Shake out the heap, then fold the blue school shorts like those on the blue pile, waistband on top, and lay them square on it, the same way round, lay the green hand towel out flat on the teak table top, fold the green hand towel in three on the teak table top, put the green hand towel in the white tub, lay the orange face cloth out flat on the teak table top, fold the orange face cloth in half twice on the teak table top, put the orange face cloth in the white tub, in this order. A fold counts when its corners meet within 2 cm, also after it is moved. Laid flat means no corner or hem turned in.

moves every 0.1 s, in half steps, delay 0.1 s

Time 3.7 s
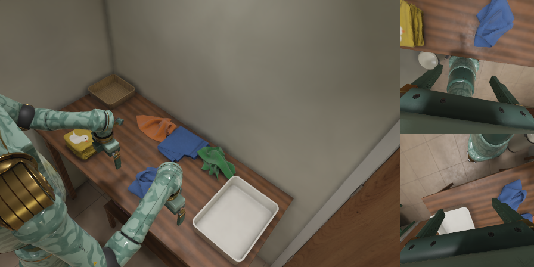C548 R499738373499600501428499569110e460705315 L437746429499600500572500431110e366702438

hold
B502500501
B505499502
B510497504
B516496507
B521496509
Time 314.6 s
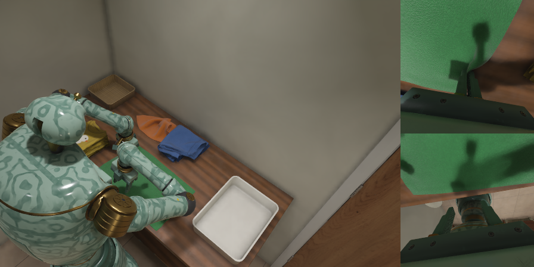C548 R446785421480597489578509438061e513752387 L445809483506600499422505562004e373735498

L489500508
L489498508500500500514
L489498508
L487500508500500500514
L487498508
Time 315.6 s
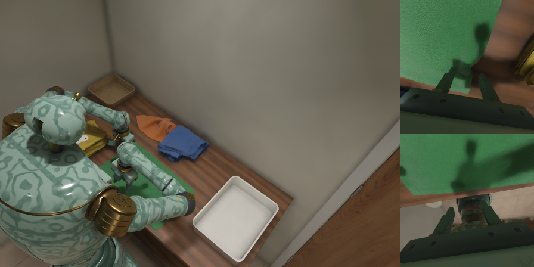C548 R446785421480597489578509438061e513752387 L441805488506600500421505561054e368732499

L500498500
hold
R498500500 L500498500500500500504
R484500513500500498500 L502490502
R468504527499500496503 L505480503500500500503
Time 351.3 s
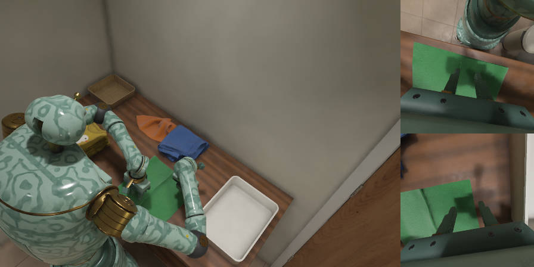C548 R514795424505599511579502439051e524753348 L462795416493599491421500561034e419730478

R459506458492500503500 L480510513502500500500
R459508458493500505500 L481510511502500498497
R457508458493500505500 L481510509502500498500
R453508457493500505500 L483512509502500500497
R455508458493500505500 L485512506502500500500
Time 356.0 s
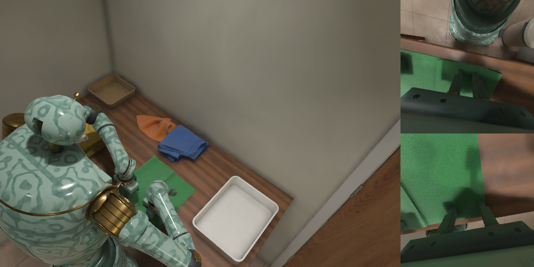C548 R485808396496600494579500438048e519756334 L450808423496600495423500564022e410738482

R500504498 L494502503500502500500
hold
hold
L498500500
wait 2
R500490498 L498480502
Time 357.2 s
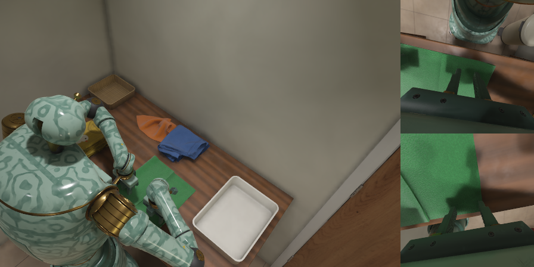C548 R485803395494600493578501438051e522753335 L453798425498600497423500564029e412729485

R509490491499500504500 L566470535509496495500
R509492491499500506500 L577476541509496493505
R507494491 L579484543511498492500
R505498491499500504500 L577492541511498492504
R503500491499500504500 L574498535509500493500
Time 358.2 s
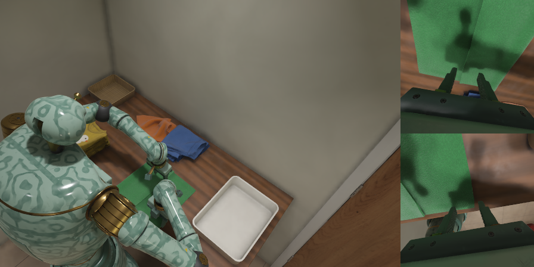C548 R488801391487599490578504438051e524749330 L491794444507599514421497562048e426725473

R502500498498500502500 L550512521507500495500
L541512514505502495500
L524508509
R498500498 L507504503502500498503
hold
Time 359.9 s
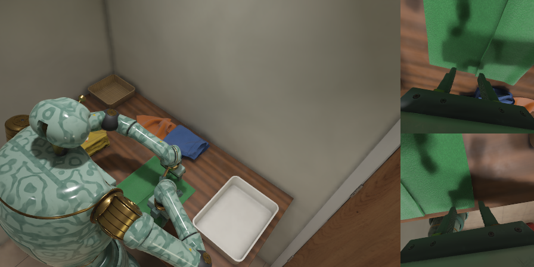C548 R488801391486598489578504438051e528752333 L505796445510598518421496562051e435727464

R472498514 B503485500
R472498516 B503485500
R472500516e487520524 B502485500
R472500514 B502485500
R470500513 B503485500
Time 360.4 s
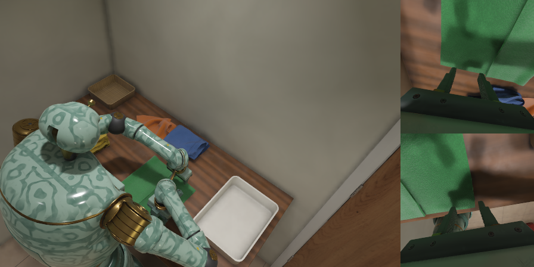C548 R487802391486598489578504438051e533757336 L512796441510598518421496562051e443727460

R472500514 B503485500
R476500516 B502486500
R478498513 B502488500
R477498510 B502489500
R481498509 B501491500
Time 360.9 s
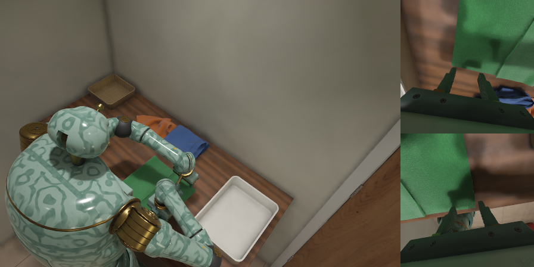C548 R487802391486598489578504438051e538760340 L519796437510598519421496562051e449727456

R485498508 B501493500
R488498504 B501495500
R492500503 B501496500
hold
hold
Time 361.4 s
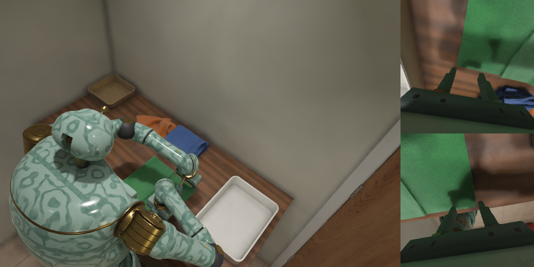C548 R487802392486598489578504438051e539761342 L522796436510598519421496562051e451727455

hold
R500500498502500498500 L502502498496500503500
R501502494506500497497 L505508495495500505497
R501504492507500495500 L507514495493500507500
R501506492509500495500 L505518495491498509500
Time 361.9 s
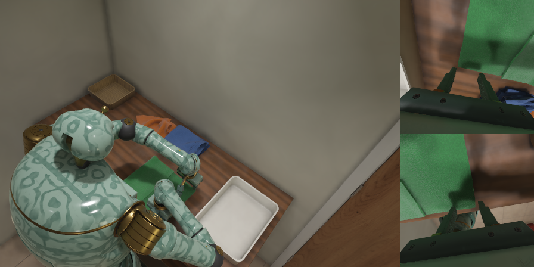C548 R487802391488599492578505438051e539761339 L522798435507598516421496562048e453728452

R501510494509500495500 L505522495489498510500
R501512496509500495500 L504526497489500508500
R501516496505500495500 L502530498493500505500
R500518498504500497500 L500530498497500505500
R498518500 L500528502
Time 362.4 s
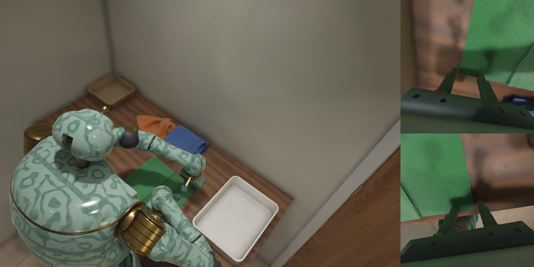C548 R488806390492600498579505439048e536763334 L523805434499600507421495561048e455732444

R500516500 L500526500
R500510500 L500516500
hold
hold
hold
hold
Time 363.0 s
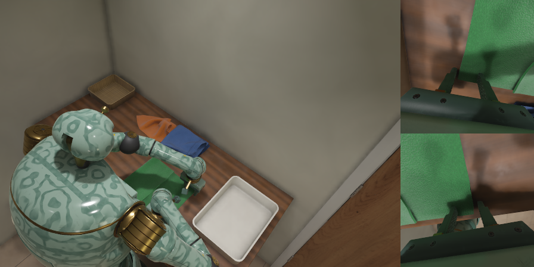C548 R488808390492600499579506438048e535764333 L523809434499600507421495562048e455734442

L500500500
R498502498 L500502500
R498504498 L498504500
R500504500 L498506500
R500504500 L500506500
L500506500
R498504500500500498494 L498506500500500498495
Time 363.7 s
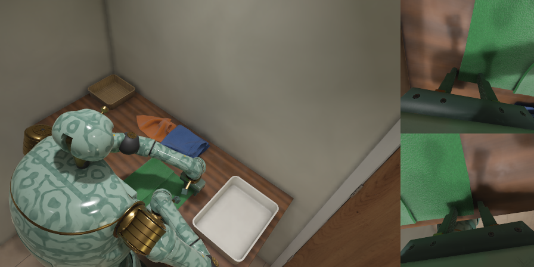C548 R488809390492600500579506439048e535764332 L523810434499600507421494562047e456734441

R496504503 L496504503
R494504503498500500493 L495504505500500500489
R494504503498500500492 L493504505
R494504503500500500490 L493504505500500500483
R494504503500500498496 L493504505
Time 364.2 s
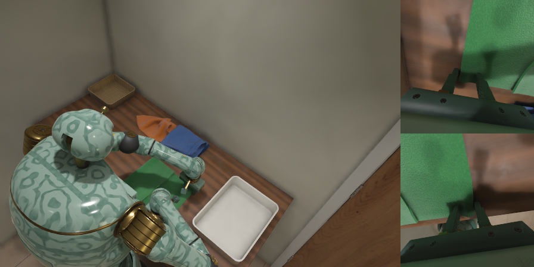C548 R486809391492600500579506439027e534765334 L522810435499600508422494562031e454734444

R496504503498500498497 L495506505498500500490
R495504505 L493504505498500500490
R493504505500500500490 L493506505500498500497
R495504505 L493506505
R494504503498500500494 L493504505500500500493
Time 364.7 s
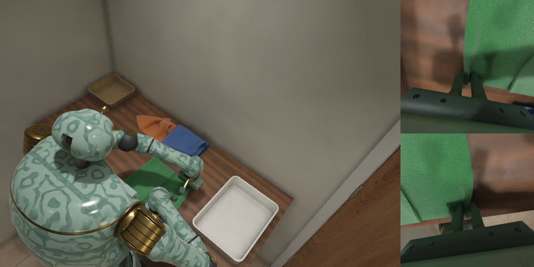C548 R485809392493600500579506439017e533766336 L521810436499600508421495561017e453735446

R495504505 L493504507
R495504505500500500494 L493506505498500500494
R495504505500500500495 L493506505500500500494
R494504503 L493506505
hold
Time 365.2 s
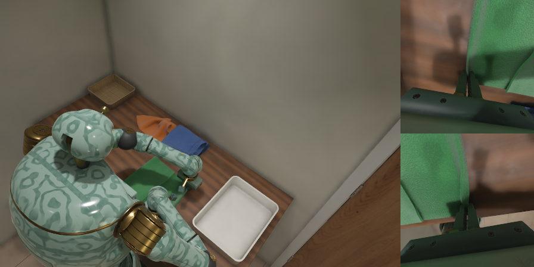C548 R484809393492600499579506439006e533766338 L520810437499600507421495562005e452735448

hold
R498502500500502500490 L496504503500500500490
hold
hold
R500504500
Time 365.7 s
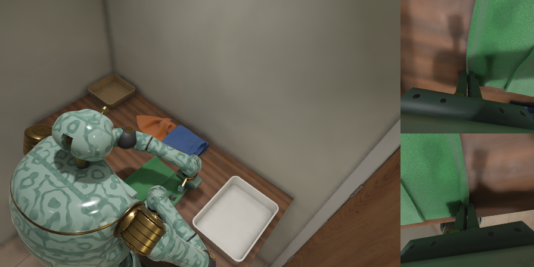C548 R484809393492600499578506438005e533766338 L520809437500600507421495562004e452735449

hold
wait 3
R496492503498498498500 L496494503
R495480505497498496500 L493482505
R491472507497500496500 L489474508498498498500
R487468508495500497500 L489468510497498496500
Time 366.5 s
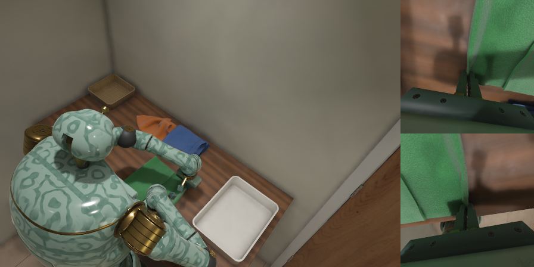C548 R483806393494600498579504439005e534765342 L519807438500600507421495561004e450733453

R484466513495500497500 L486464512497500496500
R480464515495500497500 L482464513497500494500
R478464517493500497500 L478464515495500493500
R475464520493500497500 L475464520495500493500
R469466525493500495500 L471466525495500493500
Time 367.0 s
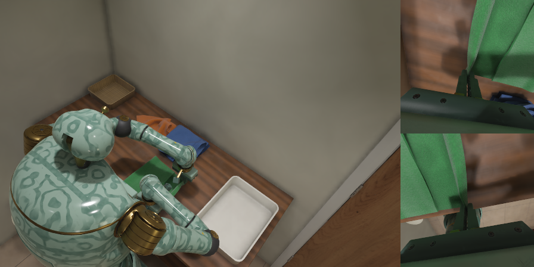C548 R478797397497600494579499439005e536759361 L514798442505600504421502561004e443729465

R466468527491500493500 L467470525495500491500
R464472528489500492500e485446599 L466474527495500491500
R462476530491500491500e475450591 L462478530495500491500
R460482532491500493500 L460482532494500489500
R456488533489502494500 L458486533494500489500
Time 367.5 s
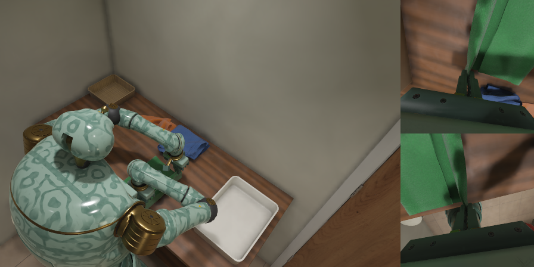C548 R469789405505599486578488439005e531747386 L505790450514599500422511561004e428728477

R456492533489502494500 L456492533494500489500
R458496533491500491500 L459498535494500487500
R458504533491500491500 L460506532492500487500
R460512532489500492500 L460512532492500487500
R464516528489500492500e442502529 L464516530492498487500
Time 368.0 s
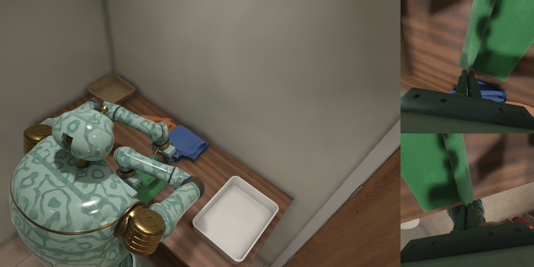C548 R458789414512596475577475441005e516741401 L494790459525597494423524560004e409731484

R467520525491502491500 L468520527494498489500
R471524523493502493500 L473524522495500491500
R475526520493500493500 L475526520495500491500
R478524517495500495500 L477526520497498490500
R480522515495500495500 L480522517497498490500
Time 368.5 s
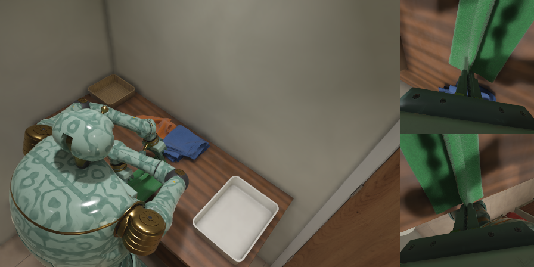C548 R450795421518592467574465443005e502743405 L486796466534593489426534558004e395736485

R482522513495500495500 L484520513497500492500
R485520510495500497500 L485518510497500494500
R493510505 L491512507
R496502501
hold
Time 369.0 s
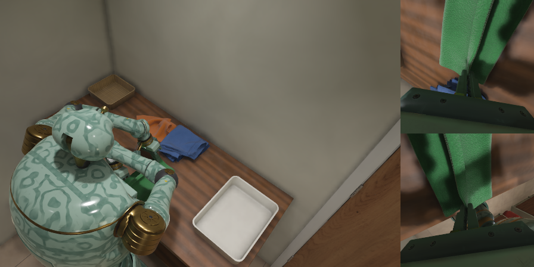C548 R446800424521591464573461444005e496744406 L482801469539591487427539556004e389739484

hold
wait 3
L502498498
hold
hold
L500498500
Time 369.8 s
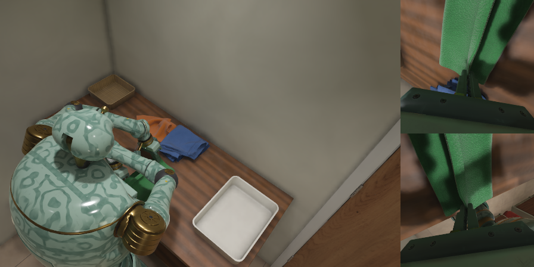C548 R446800424521591464573461444005e496744406 L482801469539591487427539557004e390739484

hold
R500502500500502498500
R499504504 L498500502
R495506505 L497502505
R493506505 L495506505
R495506505 L495506505
R496504503 L496506503500500498500
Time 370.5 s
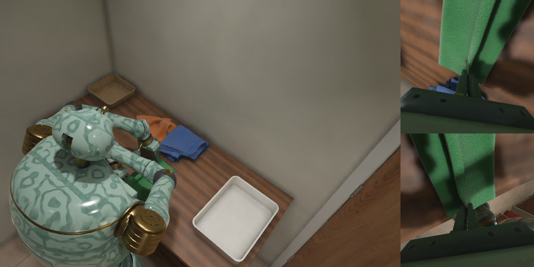C548 R445801425521591463572460443005e493745406 L481802470539591487427539557004e389739484

R498504500
hold
hold
hold
hold
R496496503503500504512 L496498503503500504512
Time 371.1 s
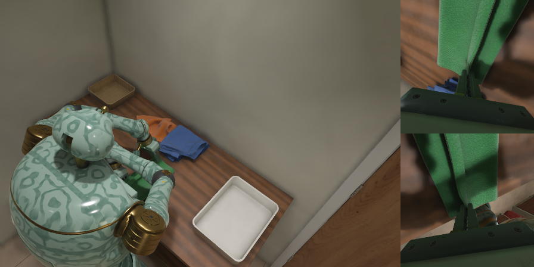C548 R445802426521591464572461443005e493746405 L481802470539591487427539557004e388739484

R491492505505500507524 L493494505505502507524
R489492508507500509500e504514489 L489494506508502511500
R487494510510500511508 L487494508510500513508
R485496510512500514500 L485496510510500515500
R483496511512500514504 L484494513510500515504
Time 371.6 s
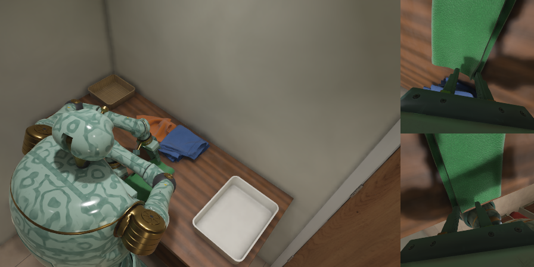C548 R441800428512595471576473441037e494749403 L478801472530595494425527560036e391736485

R484496513512500514500 L482494513512500514500
R482494513510500515504 L482494513512500514504
R484490513510500515500 L483490511510500515500
R486484512512500514504 L485484510510500515504
R491470507512500512500 L489470508510500515500
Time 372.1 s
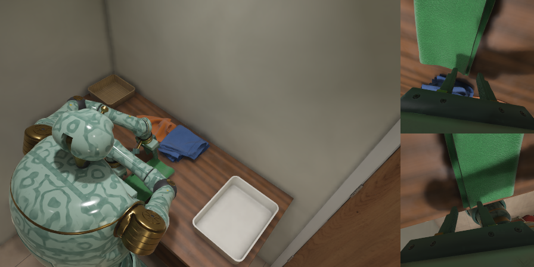C548 R437798432498598482578490439049e496754399 L474799476517599504422511562048e394732487

R494456503510500511500 L493454505510500513500
R498446500507500509500e521486507 L500446500507500509500
R502448498505500507500e520484509 L503450495505500507500
R504470497 L501470496503500506500
R502490498500500502503 L500488498500500502503
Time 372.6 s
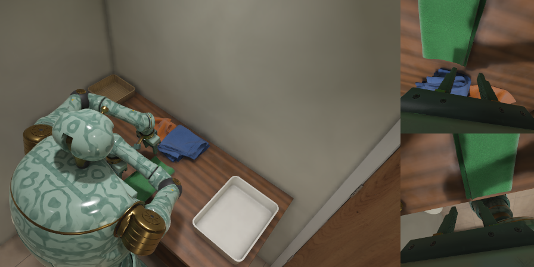C548 R437786432491599488579500438049e501750401 L473787476509599511422500562048e399724489

hold
L500500500500500500500
hold
hold
hold
L498502498495500497497
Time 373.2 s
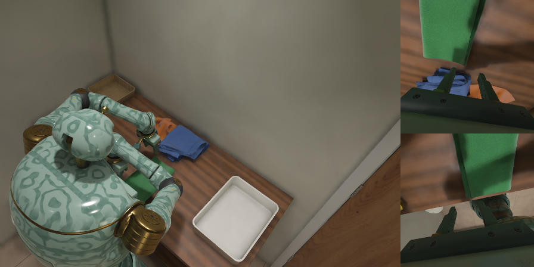C548 R437786432490599488579500438052e501751401 L473787476508599511422500562051e399724489

L496504501493500491500
L495506505490500487500
L493506505488500486496
L493508505488500486500
L493510505485500484497
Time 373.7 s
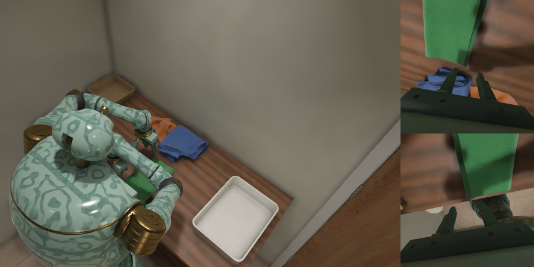C548 R437786432490599488579500438052e501751401 L472789477518598502422513561044e390727489

L492510503483502482500
L490510503483502482497
L490512503483500482500
L491512505483500480500
L491510505483500480500
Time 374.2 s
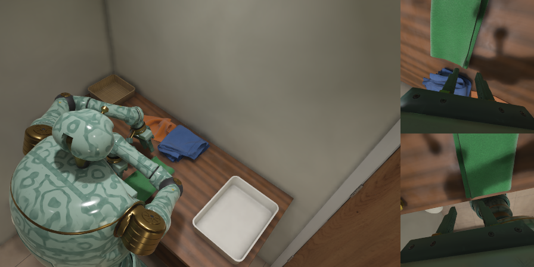C548 R437786432490599488579500438052e501751401 L470792478533593486426535558038e378732486

L491510505483500482495
L493510505485500482500
L493510507485500484500
L493508505486502486500
L494508503488502486497
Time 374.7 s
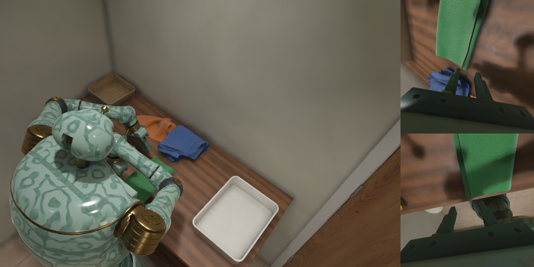C548 R437786432490599488579500438052e501751401 L468795480548584473434554552033e371735483

L494508501490500487500
L494506501490500489500
hold
hold
hold
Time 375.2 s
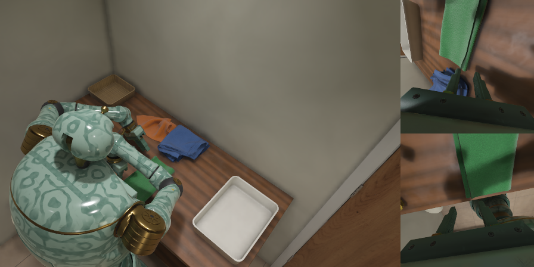C548 R437786432490599488579500438052e501751401 L466797481555577466439564547030e368737482

R502502498 L502498498503500504500
R502504498502500502497 L506496497507500509500e514486510
R504506497 L508496497510500513500
R503506495504500501500 L508496497510500513503
R503508495505500503500 L508496497510500513500
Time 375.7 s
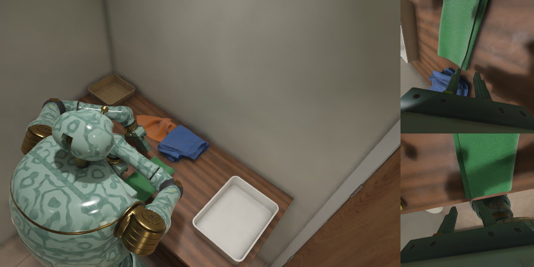C548 R437787432490599489579502438049e502752399 L467796480549582470435557550030e371735484

R503510493505500503500 L508494497512500514500
R505510495505500503500 L510496497513500518500
R503512495505500503497 L509496495515500518500
R505512495505502503500 L509498493515500518500
R503512493505500503500 L511498492513500520503
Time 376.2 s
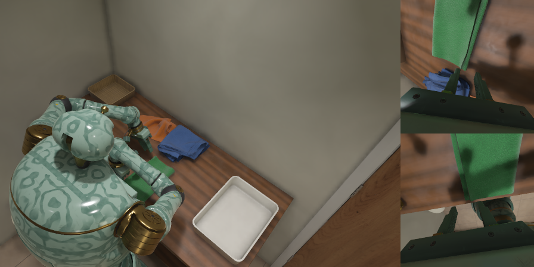C548 R438790431486599494578507438046e503757394 L470795479536591481428540556033e380732486

R503512493505500503500 L513500494515500520500
R505512495505500503500 L511500494515500520500
R505512495507500503500 L511498492515500520500
R505512493507500503497 L511500494515500520500
R505514493507500503500e500522474 L513504492515500520500
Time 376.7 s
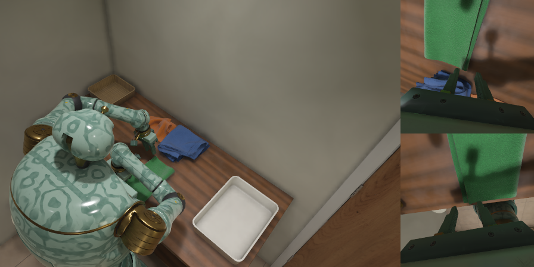C548 R439794429483599499578513439046e505762388 L473795478518598494423518561036e393729488

R503514495507500503500e498522474 L513506492515500520503
R503512495506502501500e501518478 L511508492513500520500
R503510495504502501500 L511510492513500518500
R501510496505500503500 L511512492513500516500
R503512495505500503500 L511512492511500517500
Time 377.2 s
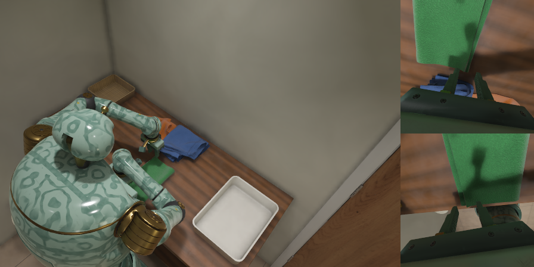C548 R440797428480598504577518439043e505767382 L476798476500600508421495561036e408728486

R503510495504500501500 L509512493510500515500
R501508496504500501497 L509512493510500515500
R501508496504500501500 L507510493508500513500
R501508496 L507508495507500509500
L504504497505500505500
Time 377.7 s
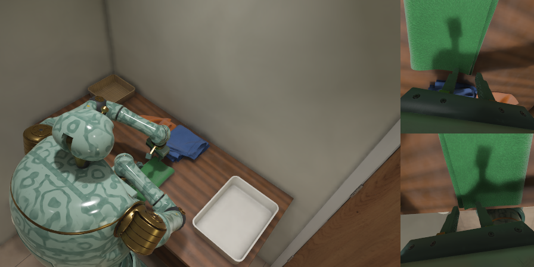C548 R441800427479597508577522440040e505769378 L479801474487598517423480560039e419728482

hold
hold
L500500498
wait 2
R500506500502500502500 L500506500
R500512500 L500512498
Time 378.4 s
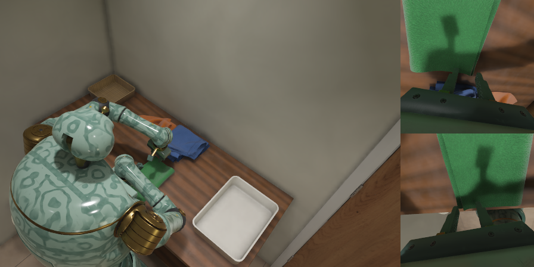C548 R441800427478597508577522440040e505770378 L479802474486597518423478560039e420728482

R502514500 L500514498
R502514500 L500512500
R500512500 L500510500
R500508498 L500508500
R500506498 L498506500
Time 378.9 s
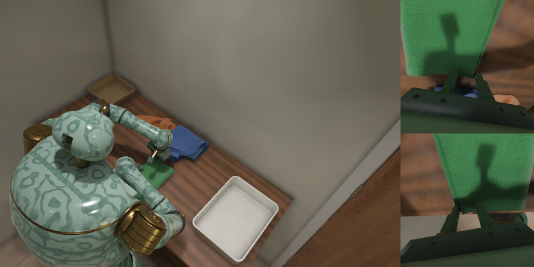C548 R441804427478597509577523440040e505771376 L479805474486597518423478560039e420730481

R500504500 L498506498
R500502500
hold
L500500500
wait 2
R502502498500502500495 L502500498500500500492
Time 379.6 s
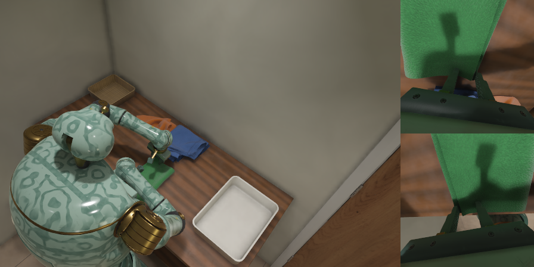C548 R441805427478597509577523440039e505771375 L479806474486597518423478560039e420730481

R503504495500502500489 L503502495500500500490
R505504493 L505502495
R503502495500500500492 L505502495502500502490
R503502495 L505500495502500500490
R503502495500500500497 L504500497500500500497
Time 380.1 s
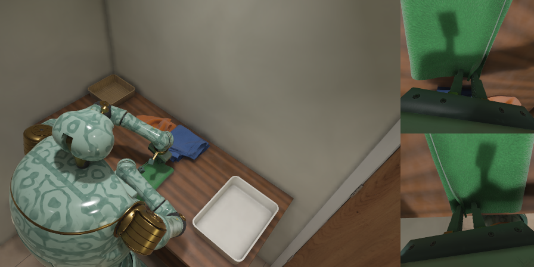C548 R442806426478597509576523439020e506771374 L481806473485597518423477560019e421731480

R505502495 L504502497
R505502495500500500494e499504490 L503502495500502500495
R505502495 L505500495
R503502495500500500494 L505500495500500500494
R505504495500500500494 L505502495500498500494
